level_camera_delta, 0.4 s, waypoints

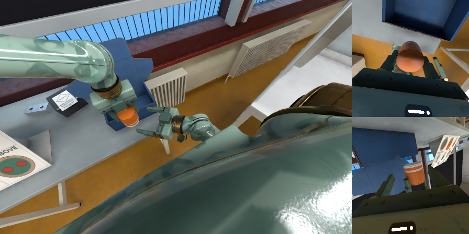R -117 399 212, -94 23 26, -27 0 -96, 87. L -179 367 222, 0 100 0, 85 0 53, 63. Base. Camera 1386, 0 87 49, 100 0 0

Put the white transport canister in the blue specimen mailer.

R500500500499500500500 L500499500501432500490 B500500500
